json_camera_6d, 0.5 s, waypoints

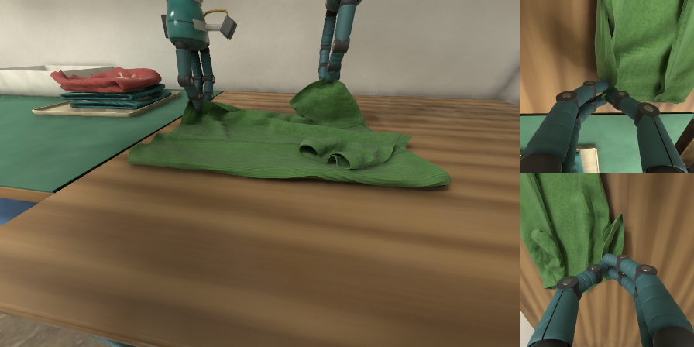R 128 -183 316, 0 84 54, 15 -53 84, 0, tips 0 -5 146, 12 2 146, -12 5 147. L -125 -149 356, -2 86 51, -15 51 -85, 0, tips 0 7 146, 12 -5 147, -12 -5 146. Base. Head 0 36. Camera 136, 0 -81 -58
{"right": {"position": [0.128, -0.183, 0.316], "rotation": [-0.988, -0.086, 0.127, 0.153, -0.528, 0.835], "gripper": 0.000, "thumb": [0.000, -0.005, 0.146], "index": [0.012, 0.002, 0.146], "middle": [-0.012, 0.005, 0.147]}, "left": {"position": [-0.125, -0.149, 0.356], "rotation": [0.989, 0.088, -0.118, -0.146, 0.505, -0.850], "gripper": 0.000, "thumb": [0.000, 0.007, 0.146], "index": [0.012, -0.005, 0.147], "middle": [-0.012, -0.005, 0.146]}, "base": [0.000, 0.000, 0.000], "head": [0.002, 0.621]}

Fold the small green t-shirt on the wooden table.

{"right": {"position": [0.124, -0.186, 0.282], "rotation": [-0.988, -0.083, 0.128, 0.152, -0.555, 0.818], "gripper": 0.000, "thumb": [0.000, 0.024, 0.128], "index": [0.012, -0.017, 0.135], "middle": [-0.012, -0.017, 0.135]}, "left": {"position": [-0.126, -0.151, 0.344], "rotation": [0.989, 0.091, -0.115, -0.146, 0.527, -0.837], "gripper": 0.000, "thumb": [0.000, -0.021, 0.128], "index": [0.012, 0.016, 0.135], "middle": [-0.012, 0.016, 0.135]}, "base": [0.000, 0.000, 0.000], "head": [0.003, 0.620]}
